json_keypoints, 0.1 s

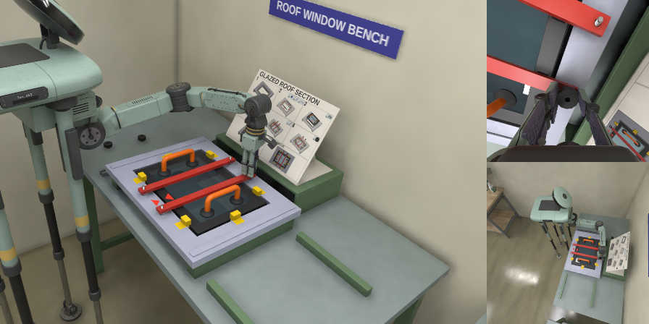R 601 -450 133, 0 0 -100, 97 23 0, 33. Base. Camera -386 -1246 953, 65 55 -53, 68 -73 8
{"arm": {"points": [601.1, -449.6, 252.6, 575.1, -455.6, 132.6, 627.1, -443.5, 132.6]}, "base": [0.0, 0.0, 0.000]}

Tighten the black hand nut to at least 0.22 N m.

{"arm": {"points": [601.7, -450.2, 251.6, 576.0, -468.8, 131.6, 627.4, -431.4, 131.7]}}
